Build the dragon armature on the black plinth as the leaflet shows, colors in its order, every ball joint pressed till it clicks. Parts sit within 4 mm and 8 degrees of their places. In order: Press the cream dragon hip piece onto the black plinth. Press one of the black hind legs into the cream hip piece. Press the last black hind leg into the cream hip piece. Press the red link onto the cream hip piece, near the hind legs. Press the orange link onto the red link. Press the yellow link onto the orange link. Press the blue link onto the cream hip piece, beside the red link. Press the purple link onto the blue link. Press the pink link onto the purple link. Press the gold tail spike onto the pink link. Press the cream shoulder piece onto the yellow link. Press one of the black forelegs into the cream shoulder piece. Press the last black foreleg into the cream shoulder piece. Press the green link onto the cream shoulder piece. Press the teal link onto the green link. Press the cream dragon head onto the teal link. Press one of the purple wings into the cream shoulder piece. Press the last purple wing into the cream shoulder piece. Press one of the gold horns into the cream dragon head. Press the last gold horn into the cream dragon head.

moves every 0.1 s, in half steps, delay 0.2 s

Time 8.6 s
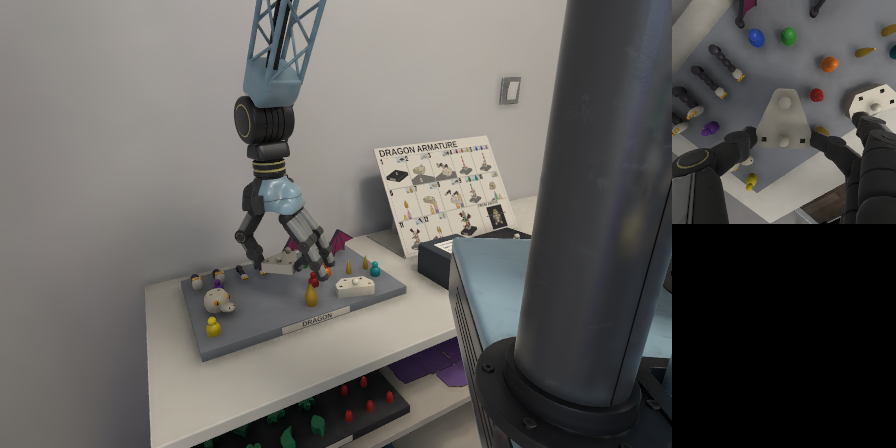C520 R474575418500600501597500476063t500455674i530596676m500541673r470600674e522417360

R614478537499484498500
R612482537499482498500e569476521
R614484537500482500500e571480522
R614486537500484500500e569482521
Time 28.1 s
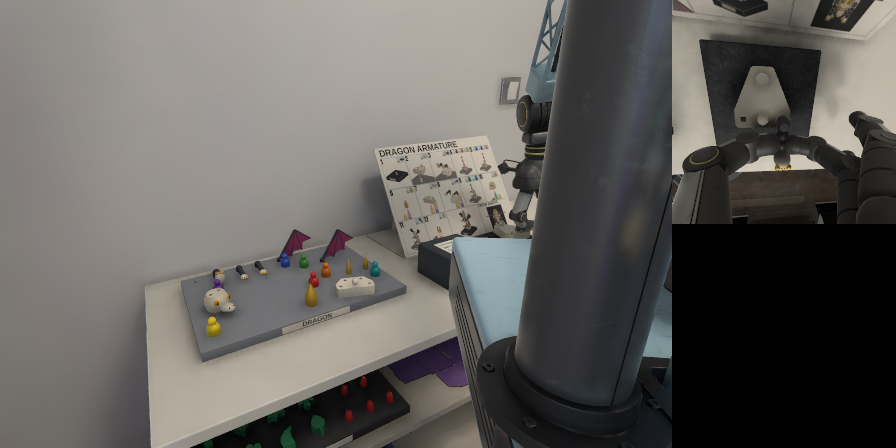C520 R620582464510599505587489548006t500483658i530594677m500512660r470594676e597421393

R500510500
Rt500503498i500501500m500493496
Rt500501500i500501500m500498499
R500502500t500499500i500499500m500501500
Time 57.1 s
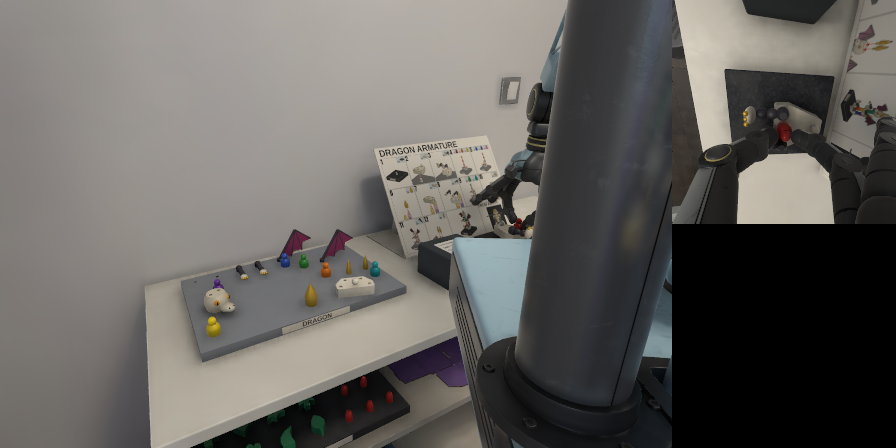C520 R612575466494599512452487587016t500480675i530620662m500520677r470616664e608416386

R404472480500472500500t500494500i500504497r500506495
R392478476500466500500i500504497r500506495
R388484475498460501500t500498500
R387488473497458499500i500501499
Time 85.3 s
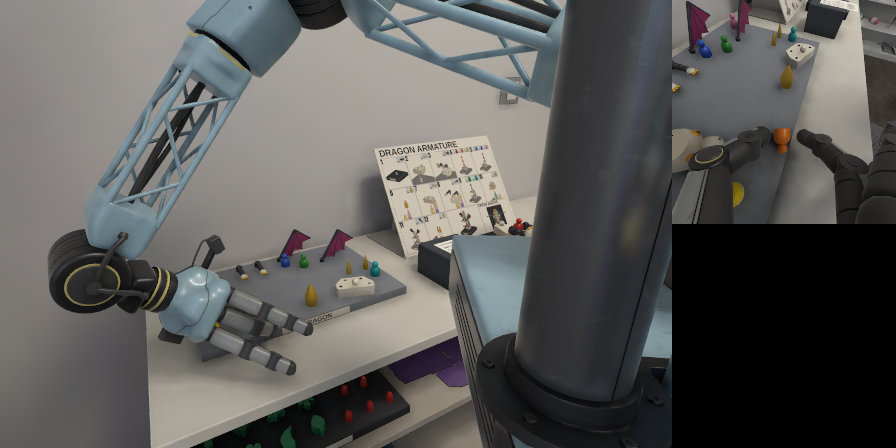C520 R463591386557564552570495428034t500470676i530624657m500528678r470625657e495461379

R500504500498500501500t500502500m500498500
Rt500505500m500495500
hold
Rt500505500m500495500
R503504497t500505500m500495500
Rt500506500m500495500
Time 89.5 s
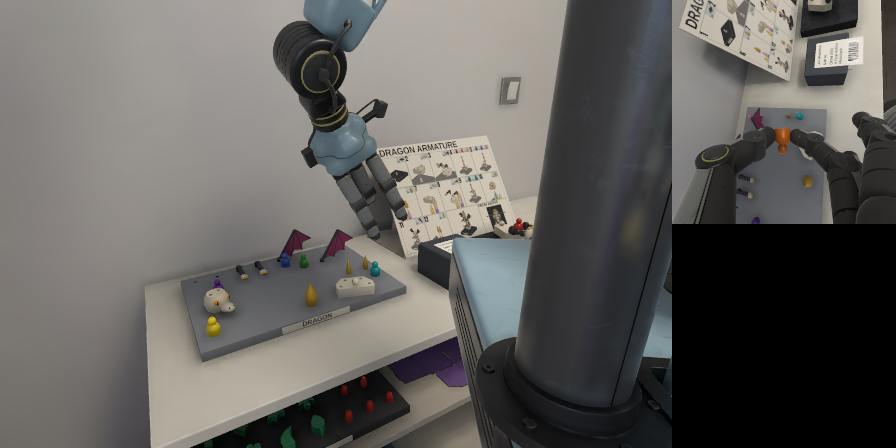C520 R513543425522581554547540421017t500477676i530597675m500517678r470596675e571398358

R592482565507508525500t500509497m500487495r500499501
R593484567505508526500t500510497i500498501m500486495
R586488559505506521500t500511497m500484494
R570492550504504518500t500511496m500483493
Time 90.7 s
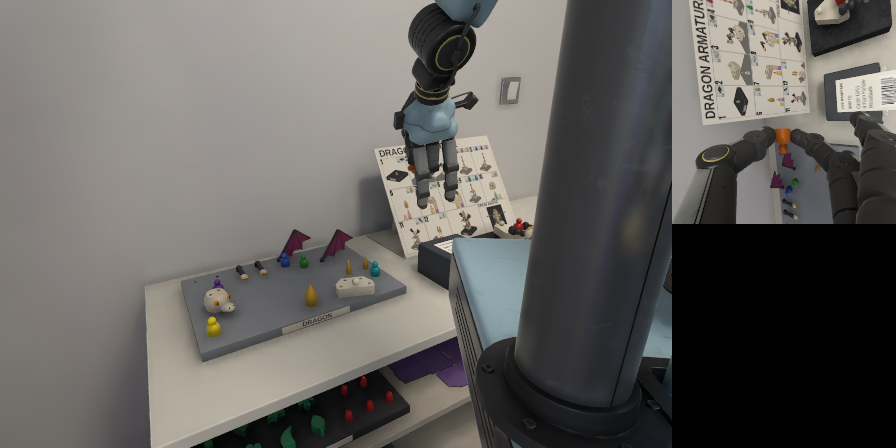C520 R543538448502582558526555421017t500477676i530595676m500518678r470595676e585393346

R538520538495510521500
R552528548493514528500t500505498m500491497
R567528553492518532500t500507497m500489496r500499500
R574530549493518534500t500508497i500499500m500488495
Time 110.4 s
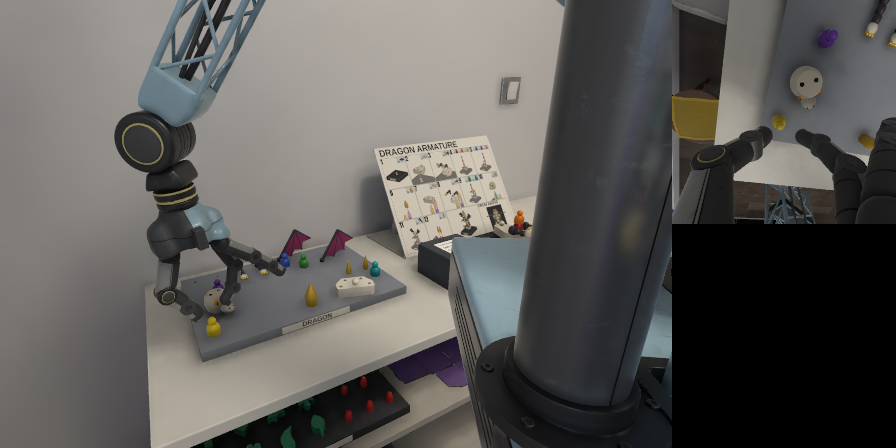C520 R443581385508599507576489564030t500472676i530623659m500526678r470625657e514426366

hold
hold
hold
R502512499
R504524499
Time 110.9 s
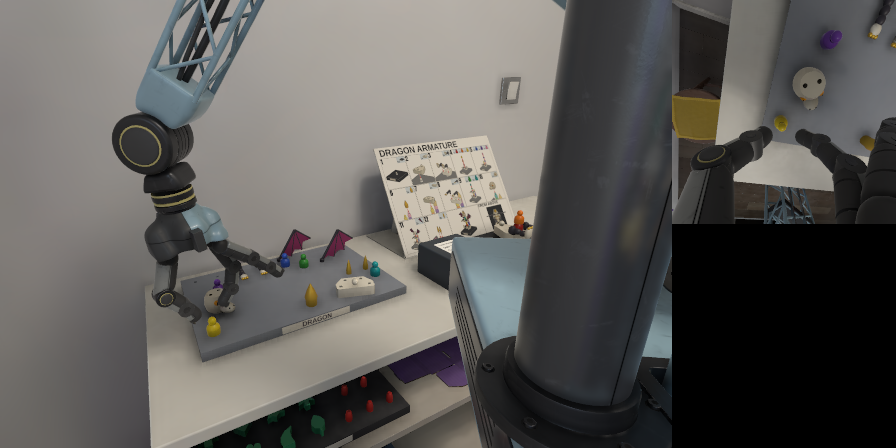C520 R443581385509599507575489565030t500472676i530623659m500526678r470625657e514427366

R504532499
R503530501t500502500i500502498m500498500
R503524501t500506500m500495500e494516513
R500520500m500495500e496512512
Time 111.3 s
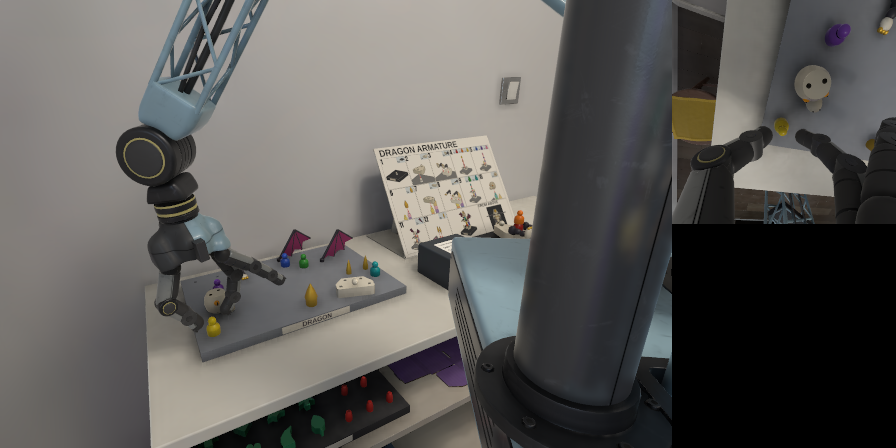C520 R443586385509599507575489565029t500473676i530623659m500525678r470625657e511429367

R500512500t500506500m500495500e496508506
R500506500t500506500m500495500
Rt500506500m500495500
R502500499t500501499m500498499
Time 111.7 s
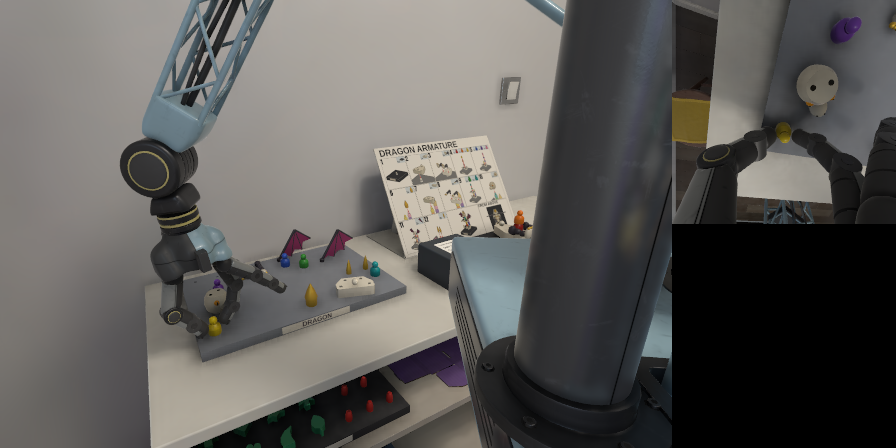C520 R443589385509599507575489565017t500479676i530622659m500520678r470625657e510431368

Rt500505497i500501499m500491496r500497503
Rt500510496i500497502m500483493r500494505
R500496500t500513494i500493506m500479491r500493506
R500492500t500513495i500492506r500492506
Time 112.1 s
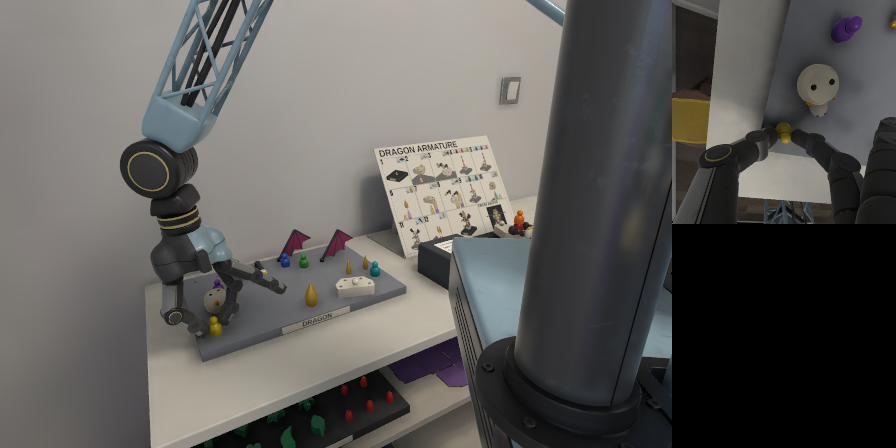C520 R443589385509599507575489565014t500481675i530620661m500518678r470622659e510431368

Rt500510496i500495504m500485494r500492506
Rr500492506
Ri500497502r500492505
Ri500499501r500492505
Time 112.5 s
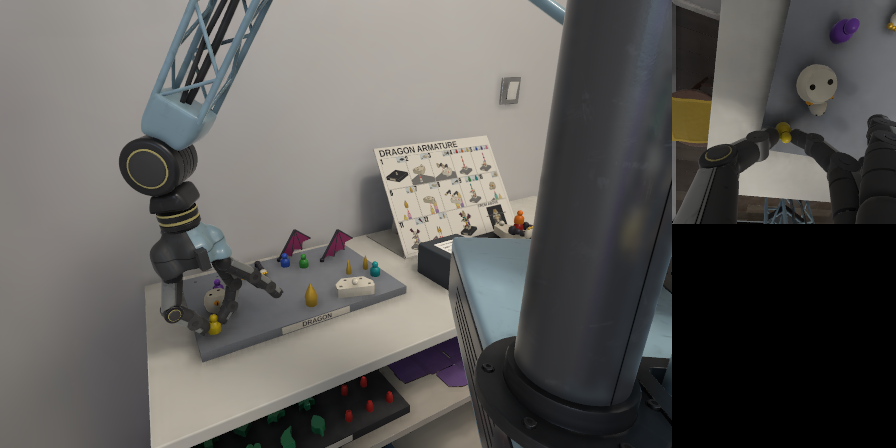C520 R443588385509599507575489565012t500481675i530612668m500517677r470612667e510431368

Ri500499500r500492505
R504492501i500499501r500492505
R513480502
R534470507501496502500i500497502r500497501
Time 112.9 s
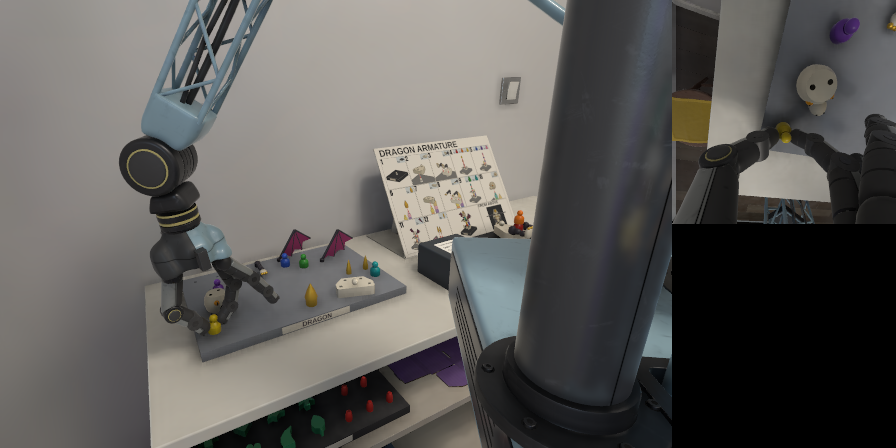C520 R443588385509599507575489565012t500481675i530610669m500517677r470603673e511431368

R563466512498490501500i500499500
R587466521498484501500
R602470526500480500500i500499501
R609472528500478500500i500495503e580454506
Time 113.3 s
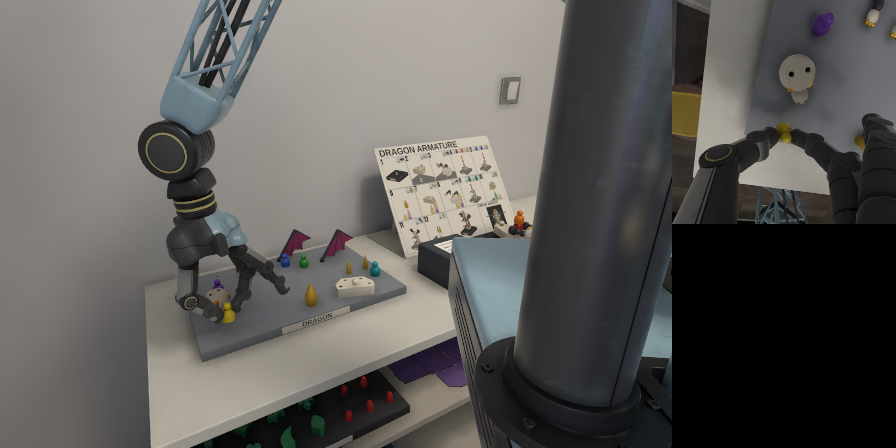C520 R454582387507599507571490569012t500481675i530608670m500517677r470599674e520423368

R612474529499476498500i500497502e584458509
R614474535499474498500i500501499
R609476534499474498500i500500499
R610478536499474498500
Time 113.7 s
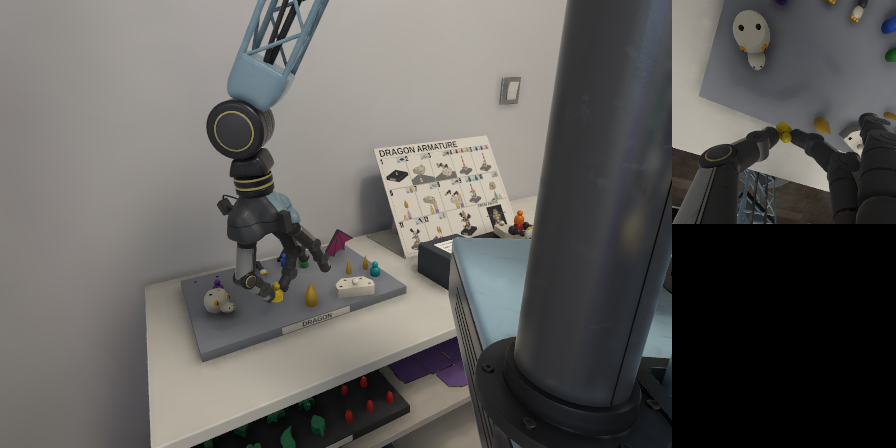C520 R476577394506599509559490580012t500481675i530605672m500517677r470599674e537414369

R610480538499472498500i500497502
R611480540500472500500i500495503
R609480539500470500500
R607480541499472498500i500498501
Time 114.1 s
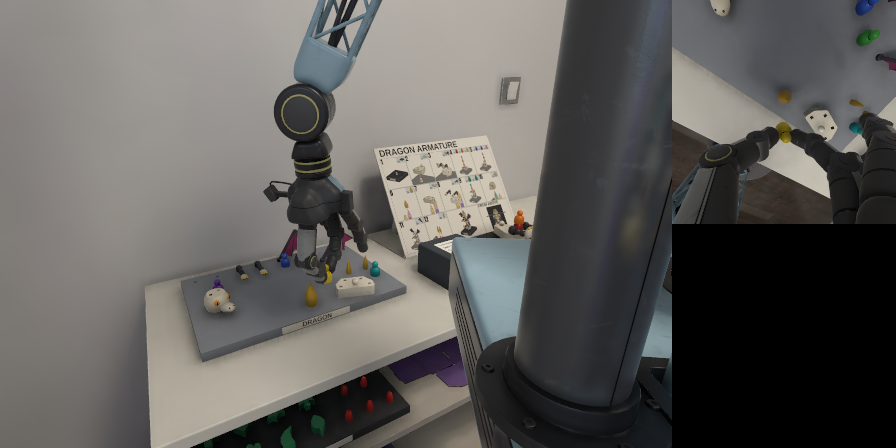C520 R498572402504599510542489590012t500481675i530603673m500517677r470599674e553407368

R604482543499472498500e569480491
R604484543499472498500i500499500e555480481
R604484545499470498500e544480474
R605482546499470498500e538482474
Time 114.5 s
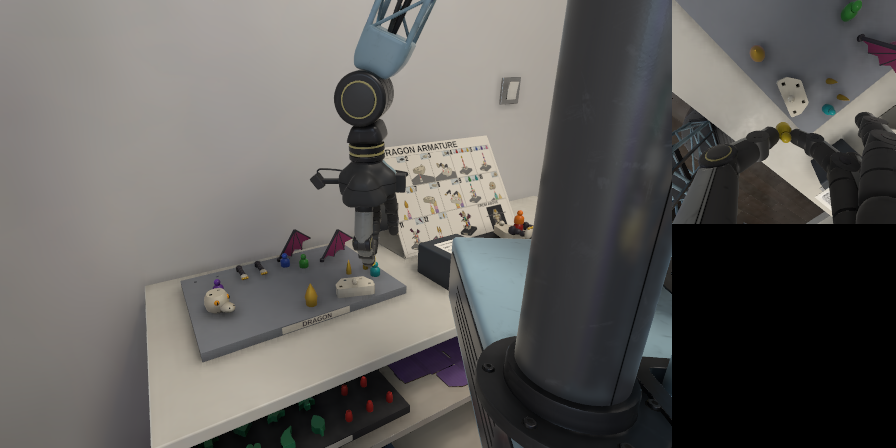C520 R519569411502599510523489597012t500481675i530600674m500517677r470599674e567402366

R604482549500470500500e537484479
R603484547500470500500e537488485
R601486548499470498500e535492490
R600486550501470497500e532496493
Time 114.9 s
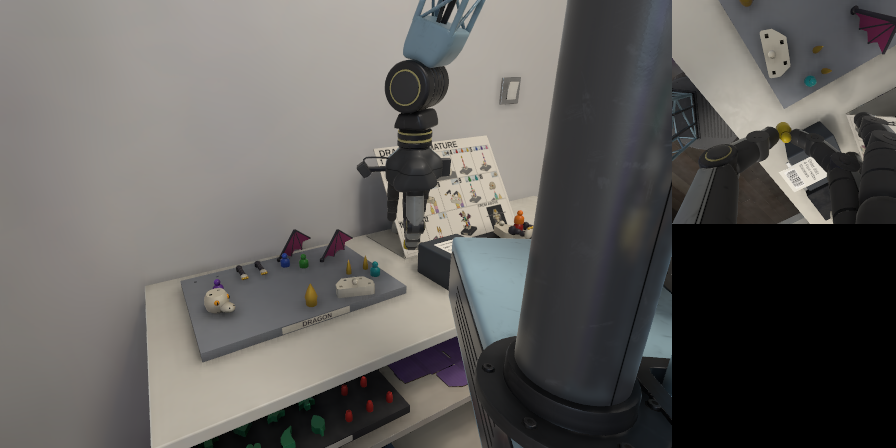C520 R539565420500599510502490599012t500481675i530599674m500517677r470599674e575399362

R600486552501470497500e531498498
R600486552500470500500e530500502
R601488554500470500500e528504507
R600488557500470500500e528506514
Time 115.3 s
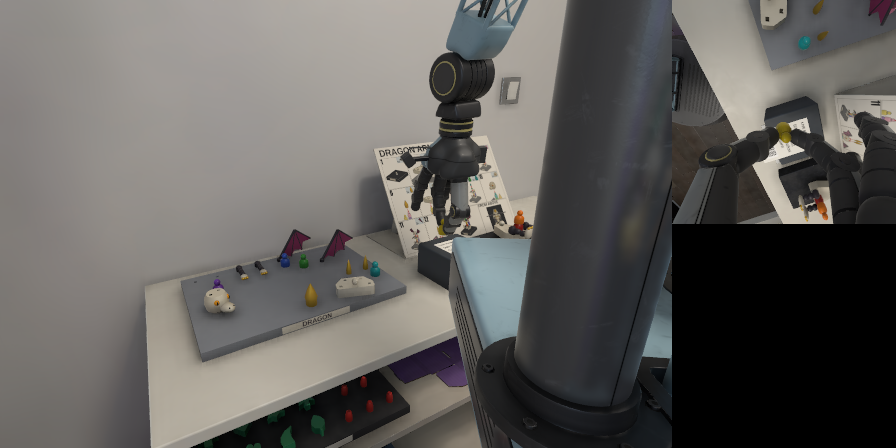C520 R559563431498599510481490598012t500481675i530599674m500517677r470599674e582399362

R601488558501472497500e538510519
R601490560501472497500e553514524
R601492560502474499500e562518525
R600492563500474500500t500511496i500499501m500485494r500498501e562520527
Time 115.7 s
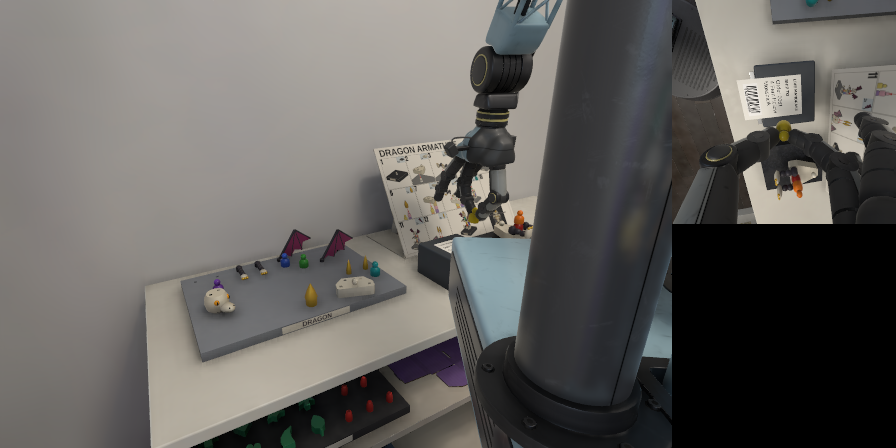C520 R579560443496599510462490592009t500483675i530599674m500515677r470599674e591401365

R598494564500476500500e562524532
R595496567499476498500t500511496i500497501m500484494r500497502e560528532
R590500564502478499500e556530534
R577504558502482499500t500511496i500497501m500483493r500497501
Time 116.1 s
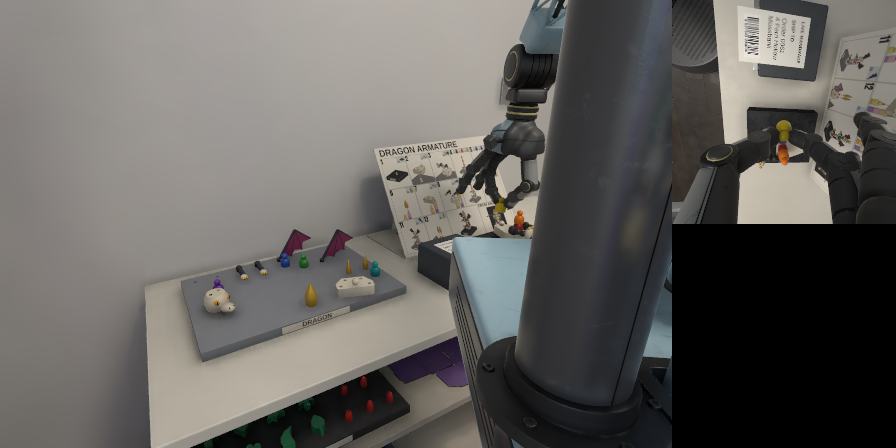C520 R599559456495599509447490584008t500483675i530598675m500515677r470598675e603406372

R557510542502490499500
R535512528502494499500
R515510512
Rt500508497m500489496
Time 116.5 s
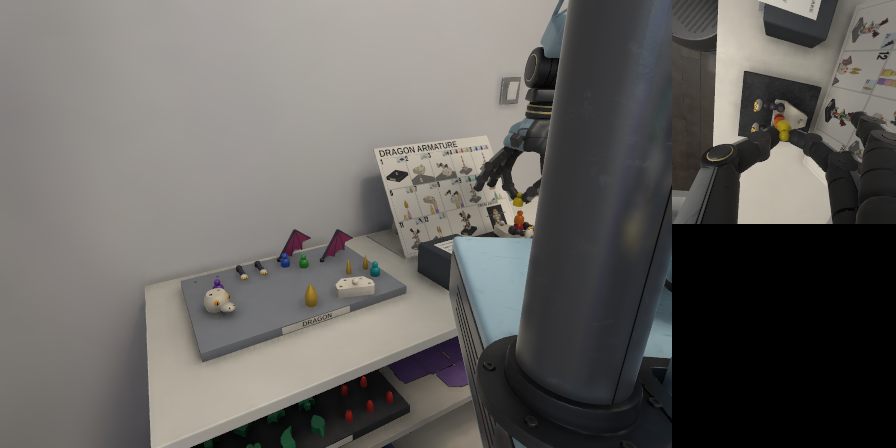C520 R611561466494599509439489579008t500483675i530595676m500515677r470594676e611411377

Rt500504499i500499501m500494498r500499501
hold
Ri500499500
Rt500505498
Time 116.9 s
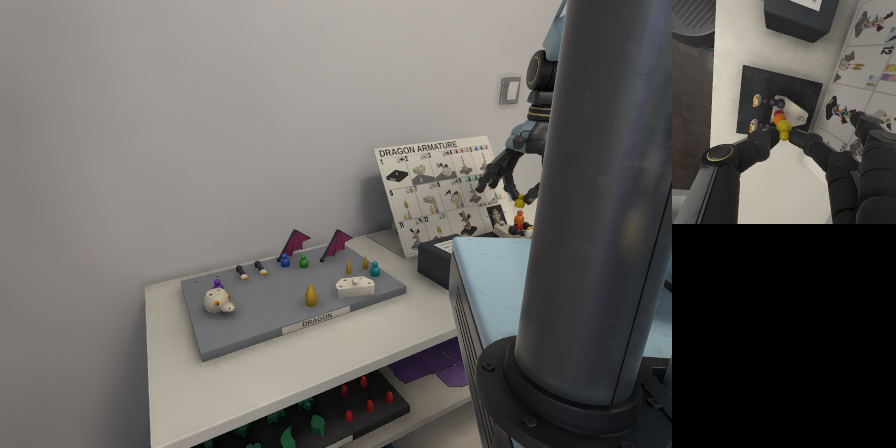C520 R611561466494599509439489578009t500483675i530595677m500515677r470594676e612411378

hold
R500500500498500501500
hold
hold
hold
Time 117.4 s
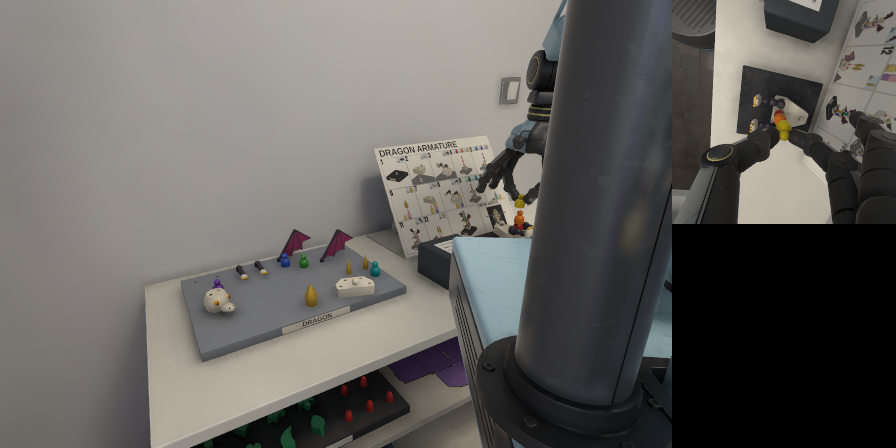C520 R611561466494599508439490578009t500483675i530594676m500515677r470594677e612411378

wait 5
R504506501497500503500t500508497i500502499m500489496r500502499
R507514502494500506500t500510496m500487495
R507520502494500506500i500501500m500486495r500501499
R503520501t500510496
R497518499
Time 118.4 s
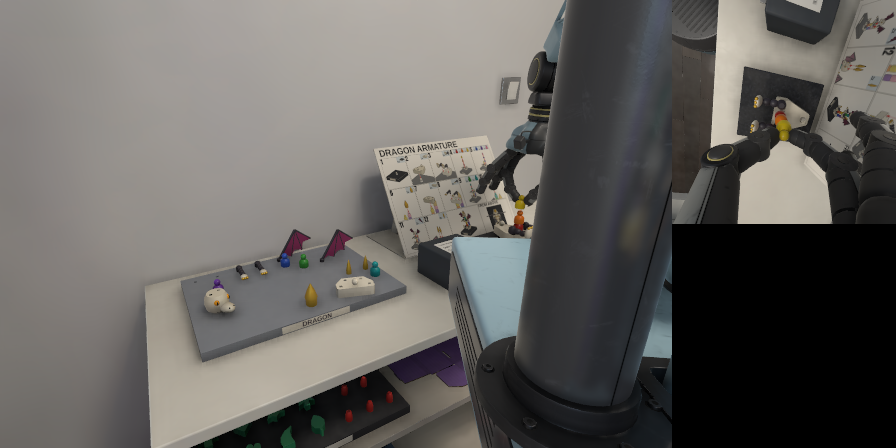C520 R612563467491599506439490579008t500483675i530595676m500515677r470595676e615414380

R500518500
R500520500t500511496m500484494
R498522501t500513494m500481491
R497526499t500515494m500477490
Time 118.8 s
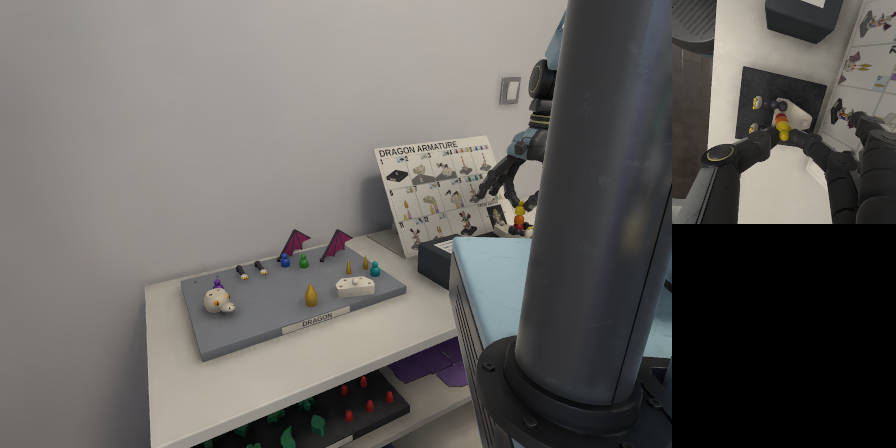C520 R612567467490599505439490579008t500484675i530595676m500515677r470595676e615415382

R497530499t500513495m500479491r500501500
R497530499t500509497i500504498m500485494r500504498
Rt500505499i500508496m500490497r500508496
Rt500502500i500512494m500494499r500512494
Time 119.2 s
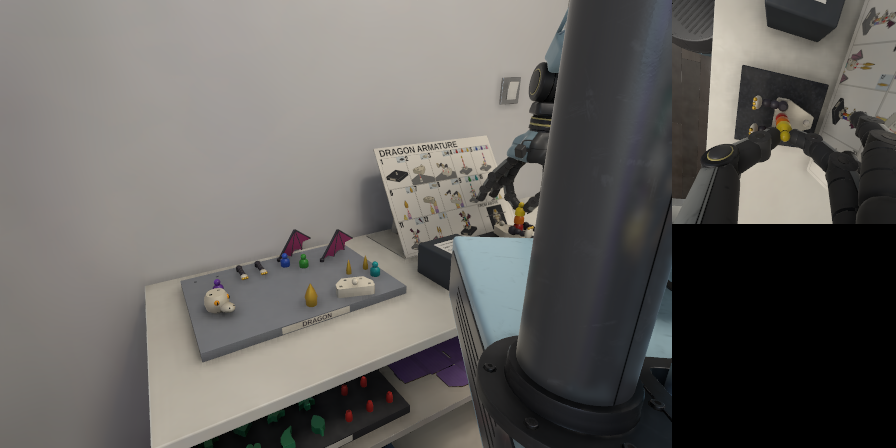C520 R613567467491599505439490579007t500485674i530595676m500515677r470596676e616416383

Ri500513493r500513493
Ri500511493r500511494
R496522499i500507495r500507495
R496512499
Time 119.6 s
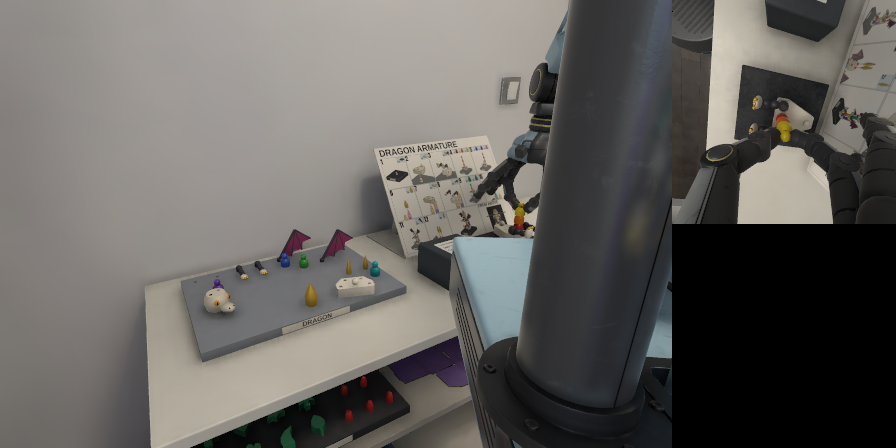C520 R613567467491599505439490579008t500485674i530609669m500516676r470609669e616416383

R496508499t500501500i500501500m500497499r500500499
R496506499t500501500i500497502m500499500r500498502
R498504501t500500499m500500499r500498502
R498502501t500499500m500501500
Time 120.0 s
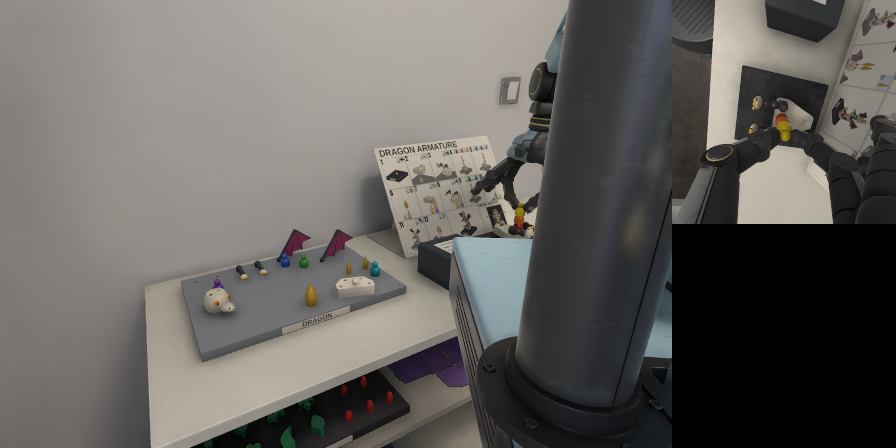C520 R612567467491599505439490579009t500484674i530615665m500516677r470613666e615416383

R496492499t500499500
R493480498t500498500m500501500
R475472489500498500500t500497500m500503500
R446476478500490500500t500492500i500505496m500506500r500505497
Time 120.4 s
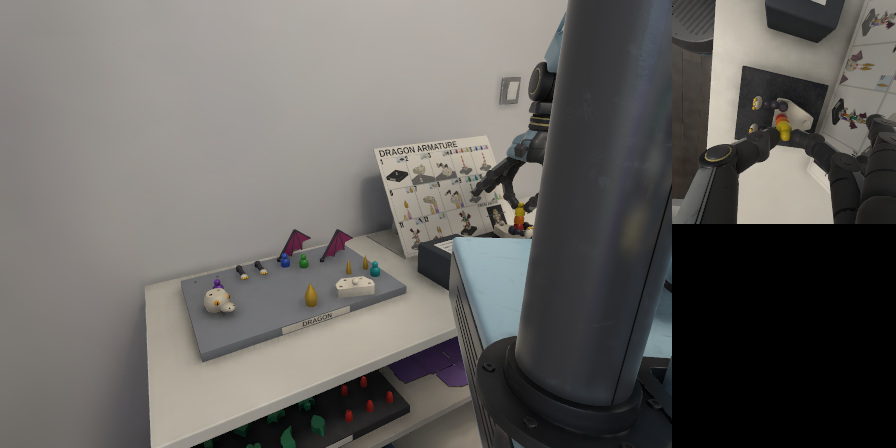C520 R612566467490599505439490579012t500483674i530610668m500518677r470612667e615415382

R417488469500482500500t500492501i500510493m500506501r500509493
R400498469502478499500i500510493r500509493
R392504469500474500500t500496501i500508494m500503501r500507494
R388506471500470500500i500504496r500505496
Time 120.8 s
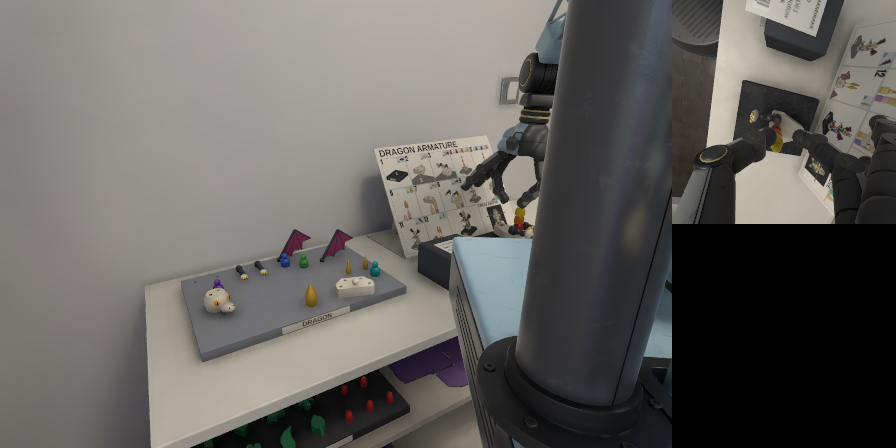C520 R600562462490599504433490573024t500476674i530618663m500523677r470618663e609410378

R389508473500468500500t500498501i500503497
R390510475502468499500r500502498
R388512477500468500500
R388514482500466500500
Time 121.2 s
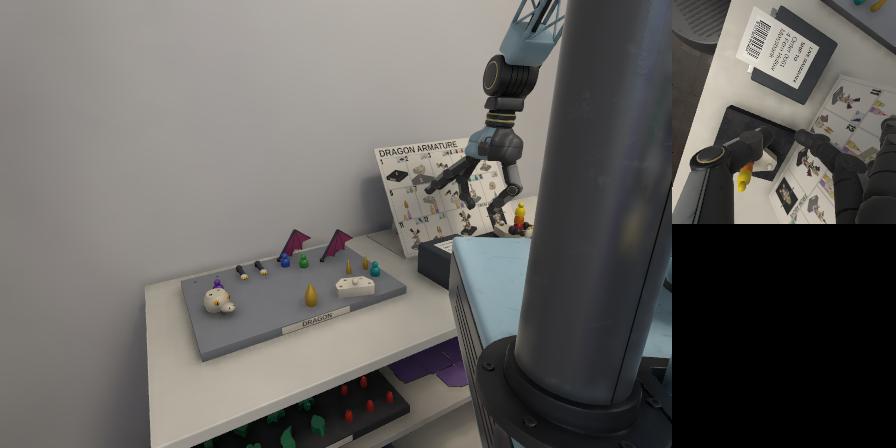C520 R578564456490599503419490558029t500473675i530624658m500525678r470624658e601409378

R389514483500466500500
R387514486501464502500
R386514488501464502500
R389516490503464501500
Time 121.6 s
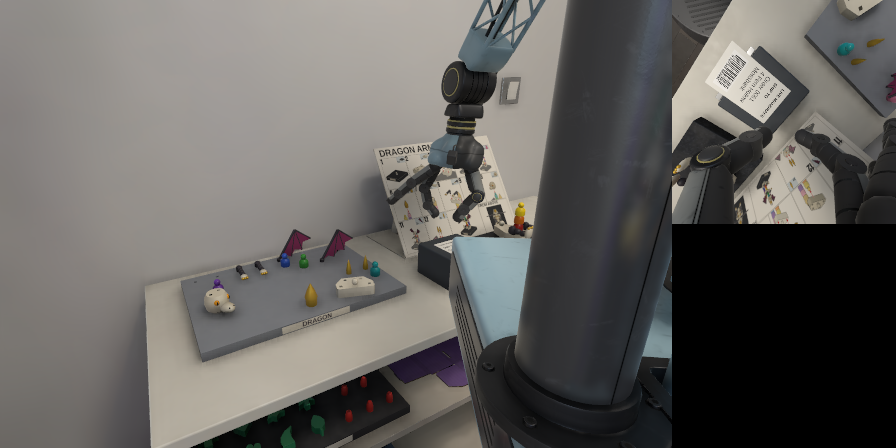C520 R556566451490600501408491537030t500472676i530624657m500525678r470625657e593411382

R387516490503464501500
R387516492502464499500
R386516495500464500500
R387516497501464502500
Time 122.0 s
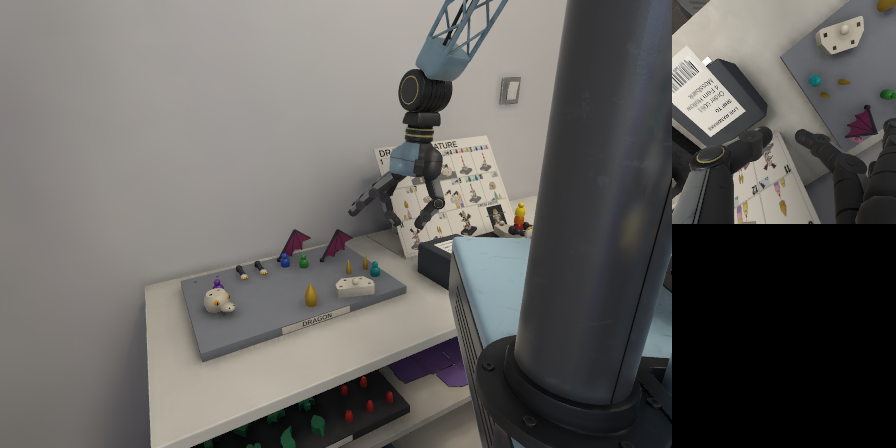C520 R533569449490599499401490513030t500472676i530624657m500525678r470625657e584415388

R387516499501464502500
R388518500503466501500
R387518503503468501500
R387518505503468501500
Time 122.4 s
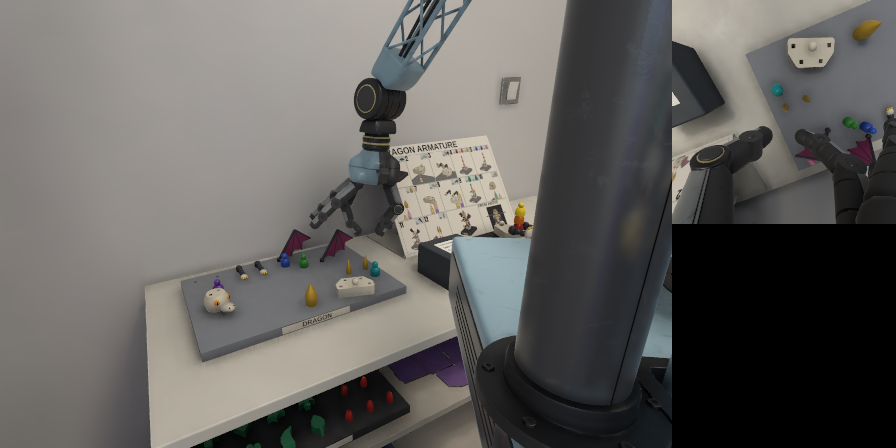C520 R510573448490599497401490487030t500472676i530624657m500525678r470625657e573422395

R388516507501470502500
R387518509501470502500
R393520509501474502500
R400518511503476501500
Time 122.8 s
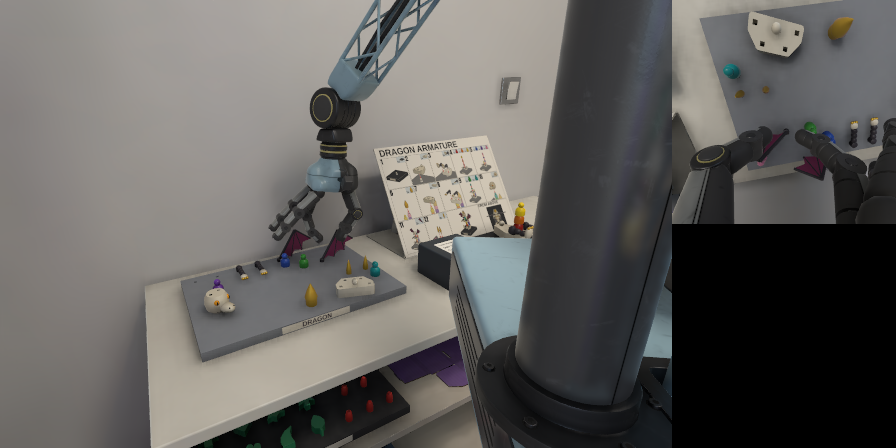C520 R487576448491599495406490466030t500472676i530624657m500525678r470625657e561431402

R418516509503482501500
R441512508503488501500
R466510505
R486502503501498502500
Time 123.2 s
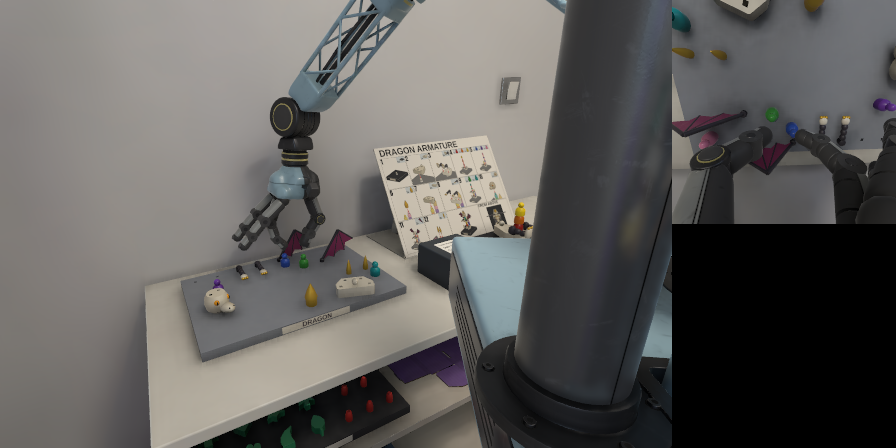C520 R469580450491599495413490452030t500472676i530624657m500525678r470625657e551440406

hold
hold
R502500499
hold
